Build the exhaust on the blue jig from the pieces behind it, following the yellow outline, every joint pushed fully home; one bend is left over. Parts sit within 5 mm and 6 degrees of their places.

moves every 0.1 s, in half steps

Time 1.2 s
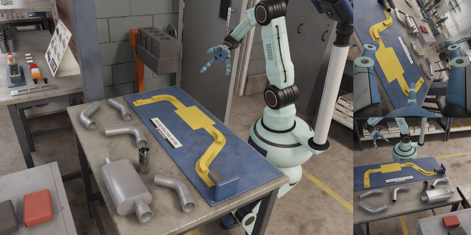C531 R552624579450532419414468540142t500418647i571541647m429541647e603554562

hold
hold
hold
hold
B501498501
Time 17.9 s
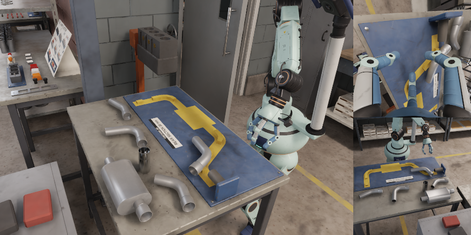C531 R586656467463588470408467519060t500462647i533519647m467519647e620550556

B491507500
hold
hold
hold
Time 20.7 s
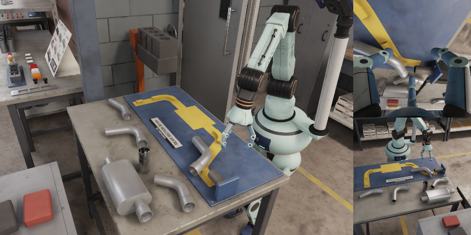C531 R561657465487598488526491404089t500447647i546526647m454526647e610557539

R474502496521438509500
R474502498521436509500
R474502498521438509500
R474504498521438509500
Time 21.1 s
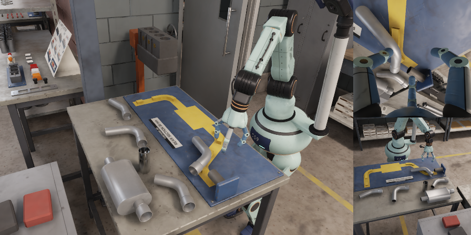C531 R555657465485599497567508426089t500447647i546526647m454526647e607560534

R474504496521438509500
R472504496521440511500
R470506498517448509500
R470510500513458506500
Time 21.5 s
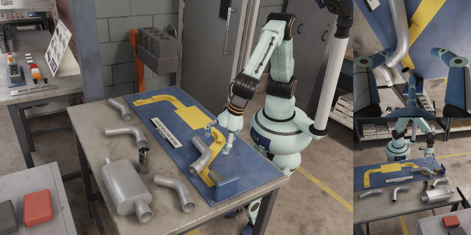C531 R549658464478598503591521464089t500447647i546526647m454526647e605562530

R469518502509472505500
R474522500506486503500
R484514500
hold
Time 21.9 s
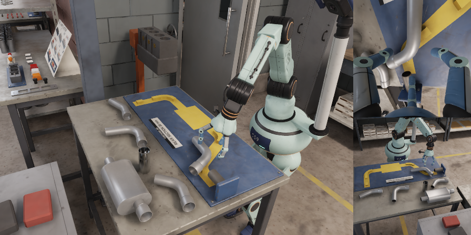C531 R544662464476597505595524478089t500447647i546526647m454526647e602565527

R500502500
hold
R500500500
hold
hold
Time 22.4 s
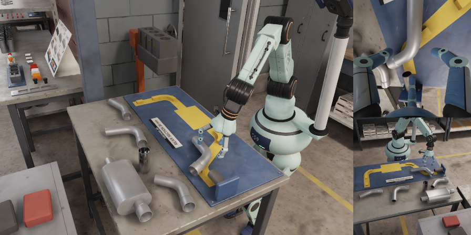C531 R544662464476597505594524478089t500447647i546526647m454526647e602565527

hold
hold
R496514501t500505500i496498500m504498500
R493528503
R492536503t500505500i496498500m504498500
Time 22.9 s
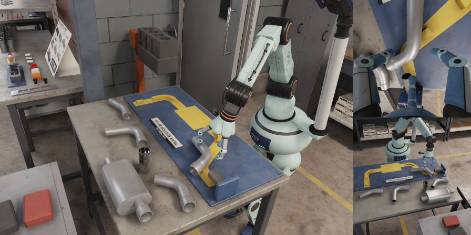C531 R543665465476597505594524478083t500451647i543525647m457525647e601566526

R492538503500498500500t500505500i496498500m504498500
R492538503t500505500i496498500m504498500
R492534503t500505500i496498500m504497500
R493528503t500505500i496497500m505497500
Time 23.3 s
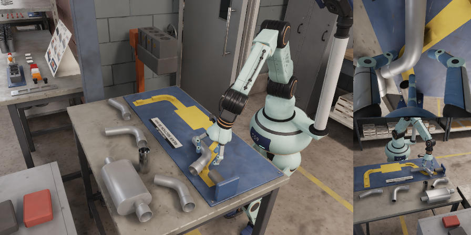C531 R541673465476597504595524479073t500457647i539522647m461522647e599568524

R496520501t500505500i496497500m505497500
R498510500t500505500i495497500m505497500
Rt500506500i495498500m505497500
Rt500506500i495498500m505497500
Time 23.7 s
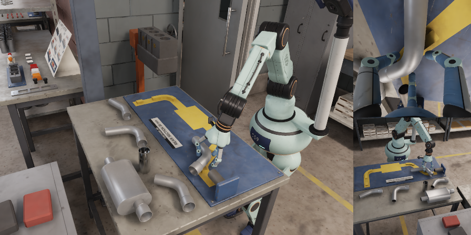C531 R540676465476597504595524479060t500463647i534519647m467519647e598569523

Rt500506500i495497500m505497500
Rt500506500i495497500m505497500
Rt500501500i495497500m505497500
R500500500i495497500m505497500
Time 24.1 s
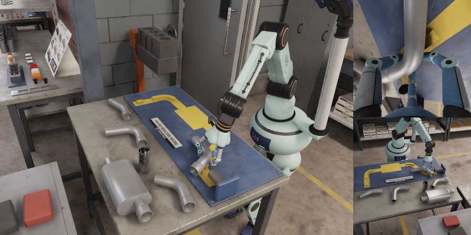C531 R540676465476597504595524479047t500469647i528516647m473515647e598569523

Ri495497500m505497500
Ri499499500m505497500
Rt500513496i487492494m514492494
Rt500525490i474485485m525485485
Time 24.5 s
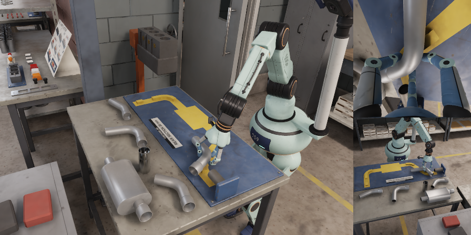C531 R540676465476597504595524479043t500467647i525515647m477513647e598569523

Rt500533484i466479477m533480476
Ri474479481m527479479
Rt500533483i484480487m515479487
Rt500521490i483488488m516488488
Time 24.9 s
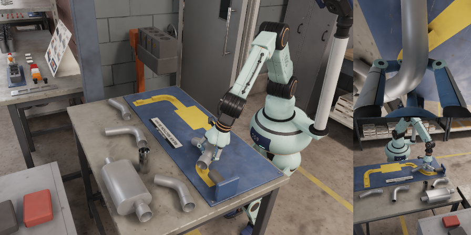C531 R540676465476597504595524479000t500490638i506501637m496501636e598569523

Rt500511496i482494490m518493490
Rt500512495i480493488m519492488
Rt500515492i479490486m522490485
Rt500519490i476489483m525489482
